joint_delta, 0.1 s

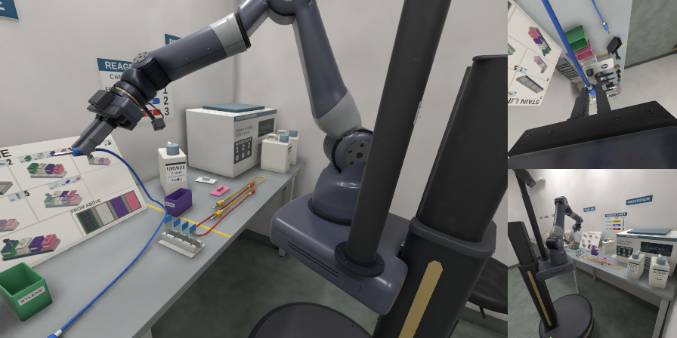R joints -43 36 78 54 52 90, 381 494 312, -16 73 -67, -97 -22 -2, 15. Torso joints 514. Base. Camera -163 557 447, 66 -66 -35, -69 -72 5

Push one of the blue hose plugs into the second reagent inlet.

R540441533492508529485 B500500500
